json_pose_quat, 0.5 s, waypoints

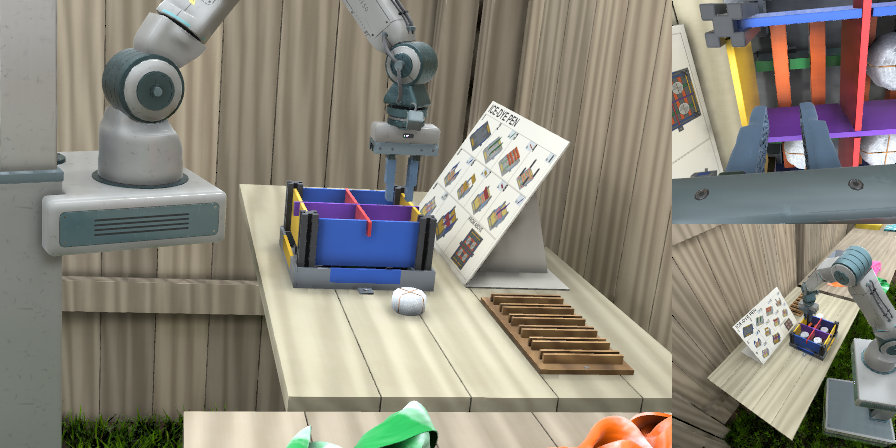R 439 -244 147, 1 0 -100, -94 35 -1, 24. Base. Camera -481 -1554 544, 50 82 -28, 86 -50 8
{"arm": {"position": [0.439, -0.244, 0.147], "rotation": [0.002, -0.569, 0.822, -0.004], "gripper": 0.024}, "base": [0.000, 0.000, 0.000]}

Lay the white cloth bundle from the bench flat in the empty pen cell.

{"arm": {"position": [0.418, -0.301, 0.177], "rotation": [0.001, -0.731, 0.682, 0.000], "gripper": 0.078}, "base": [0.000, 0.000, 0.001]}
